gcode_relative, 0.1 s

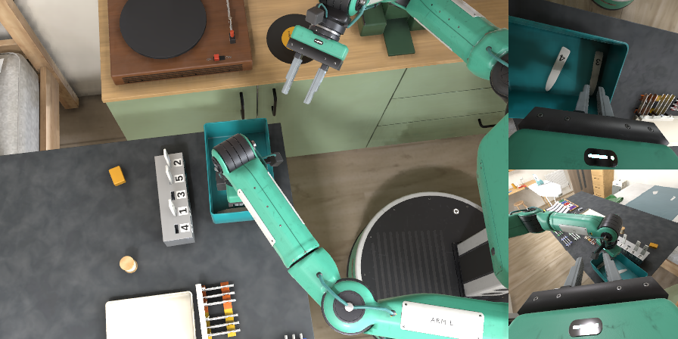R 540 -238 358, 43 76 -49, 87 -49 -1, 38. L 670 -106 90, -1 13 -99, -7 99 13, 16. Camera 644 269 1338, -1 -33 -94, -100 4 0

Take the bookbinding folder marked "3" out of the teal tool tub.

T2 G91 G1 X-0.2 Y1.3 Z-16.7 A0.1 B-0.4 C-0.5 S15.7
